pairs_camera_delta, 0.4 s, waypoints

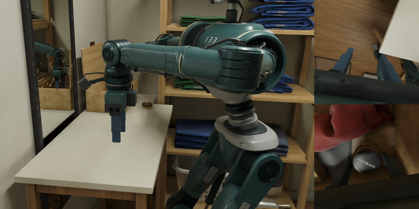R -184 -67 1859, -1 96 29, 14 -29 95, 68. L -99 73 848, -2 95 31, 8 -31 95, 60. Base. Camera 542, 2 -95 -30

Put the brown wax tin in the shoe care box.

R: position x=+1 y=-48 z=-15 rotation rx=+0.3 ry=+0.1 rz=-0.1 | L: position x=+0 y=+0 z=+0 rotation rx=+0.0 ry=+0.4 rz=+0.1 | base forward=+0 left=+0 turn_left=-0.1
